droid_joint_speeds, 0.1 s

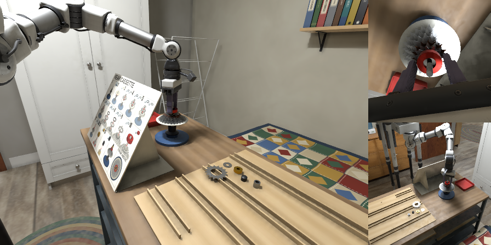R joints -55 113 107 101 69 70 -168, 747 62 143, 0 -1 -100, -78 -63 1, 50. Torso joints 686. Base. Camera 345 -548 377, 56 74 -38, 80 -60 3

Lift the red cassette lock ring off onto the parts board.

[-0.01, -0.03, -0.04, 0.02, 0.03, 0.03, 0.32, 0.47, 0.000, 0.000, 0.000, 0.00]
